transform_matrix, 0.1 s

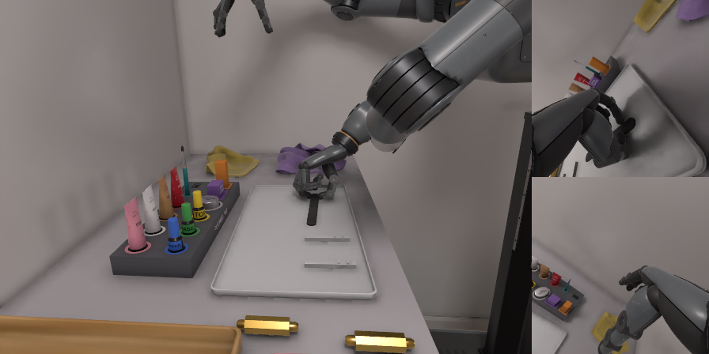R 601 -70 1177, 0 0 -100, 100 0 0, 96, tips 17 -13 122, 29 106 123, 6 107 125, -18 107 121. L 438 30 786, 7 30 -95, -99 -11 -11, 6, tips 16 -29 108, 25 -58 109, 6 -44 71, -13 -40 64. Camera 428 842 1108, 14 -94 -31, -99 -13 -4
right matrix: 0.000 1.000 0.001 0.601 1.000 0.000 0.000 -0.070 0.000 0.001 -1.000 1.177; gripper: 0.096; thumb: 0.017 -0.013 0.122; index: 0.029 0.106 0.123; middle: 0.006 0.107 0.125; ring: -0.018 0.107 0.121
left matrix: 0.140 -0.987 0.073 0.438 -0.947 -0.112 0.300 0.030 -0.288 -0.111 -0.951 0.786; gripper: 0.006; thumb: 0.016 -0.029 0.108; index: 0.025 -0.058 0.109; middle: 0.006 -0.044 0.071; ring: -0.013 -0.040 0.064

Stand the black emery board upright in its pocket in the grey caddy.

right matrix: 0.000 1.000 0.000 0.603 1.000 0.000 0.000 -0.069 0.000 0.000 -1.000 1.176
left matrix: 0.143 -0.987 0.074 0.441 -0.945 -0.114 0.305 0.032 -0.293 -0.114 -0.949 0.790; gripper: 0.000; thumb: 0.018 -0.034 0.105; index: 0.024 -0.052 0.105; middle: 0.006 -0.044 0.070; ring: -0.013 -0.040 0.061
